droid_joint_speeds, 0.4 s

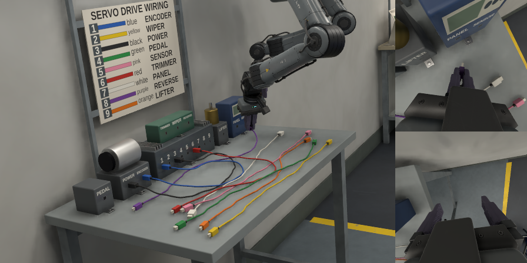R joints -39 4 -6 121 11 -76 14, 221 -238 907, 9 -2 -100, -29 -96 -1, 94. L joints -34 27 -24 114 -24 -46 -1, 198 115 879, 22 -36 -91, -85 -52 0, 11. Torso joints 638. Base. Camera -197 2014 1411, 29 -92 -27, -96 -27 -11

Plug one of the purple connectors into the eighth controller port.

[0.00, 0.00, 0.00, 0.00, 0.00, 0.00, 0.00, 0.00, -0.21, -0.10, 0.10, 0.05, 0.52, 0.04, 0.09, 1.00, 0.000, 0.000, 0.000, 0.000]
